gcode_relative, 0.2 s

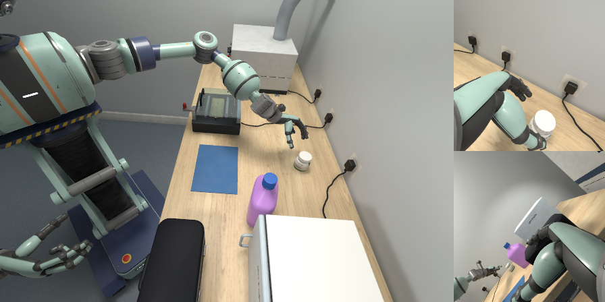R 441 -74 186, -17 98 -3, 99 17 2, 92, tips 15 -7 124, 24 100 125, 6 100 125, -10 40 66. L 584 685 124, 70 -5 -72, -1 -100 6, 77, tips 15 0 124, 24 -92 126, 6 -92 126, -10 -40 65. Camera 804 54 697, -47 48 -74, 67 74 5

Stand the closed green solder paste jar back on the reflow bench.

T1 G91 G1 X0.0 Y0.0 Z0.0 A0.0 B0.0 C0.0 S92.3
T2 G91 G1 X-17.8 Y-14.1 Z21.4 A0.1 B0.0 C-0.3 S84.2
